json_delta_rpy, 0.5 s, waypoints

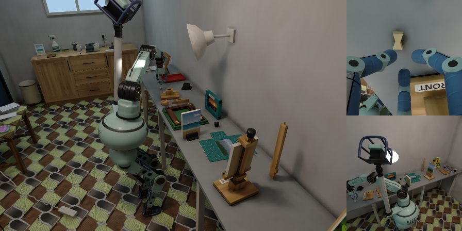R 329 565 875, 2 1 -100, 62 -78 0, 24, tips 0 -20 147, 17 10 147, -17 10 147. Base. Camera -174 -1379 1655, 26 83 -49, 95 -32 -4

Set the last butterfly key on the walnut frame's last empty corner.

{"arm": {"position": {"x": -7.0, "y": 4.4, "z": -10.0}, "rotation": {"roll": -1.3, "pitch": 0.7, "yaw": -1.9}, "thumb": {"thumb_x": 0.0, "thumb_y": 0.5, "thumb_z": -0.3}, "index": {"index_x": -0.5, "index_y": -0.3, "index_z": -0.3}, "middle": {"middle_x": 0.6, "middle_y": -0.4, "middle_z": 0.2}}, "base": {"forward": 0.0, "left": -0.1, "turn_left": 0.0}}
